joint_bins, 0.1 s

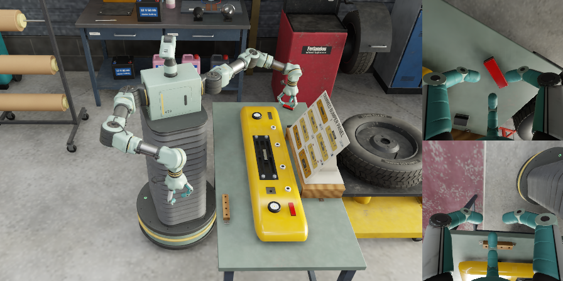R joints 102 25 -107 85 -106 95 73, 554 -131 128, 0 0 -100, -71 70 0, 38, tips 0 -27 133, 23 14 133, -23 14 132. L joints 88 126 -107 68 -107 87 43, -41 774 30, 0 0 -100, -62 79 0, 48, tips 0 32 133, 28 -16 132, -28 -16 133. Torso joints 328. Base. Camera 1612 -380 1382, -71 27 -65, 34 94 2

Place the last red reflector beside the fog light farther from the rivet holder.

128 128 128 128 128 128 128 68 128 128 128 128 128 128 128 128 128 128 128 128 128 128 128 128 87 128 128 128 128 128 128 128 128 128 128 128 128 128
